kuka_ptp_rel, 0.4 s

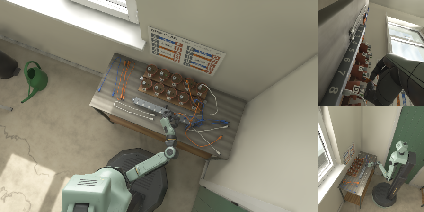R joints 39 -11 117 74 -66 -135, 553 -115 106, 92 -20 -34, 29 93 24, 0, tips 24 41 129, 25 66 131, 8 54 76, -14 51 68. Torso joints 566. Base. Camera 231 -148 1519, 22 10 -97, 38 -92 0

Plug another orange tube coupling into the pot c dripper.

PTP_REL {A1 -3.94, A2 0.34, A3 -2.42, A4 -3.40, A5 3.62, A6 -4.76}
GRIP(0.2)
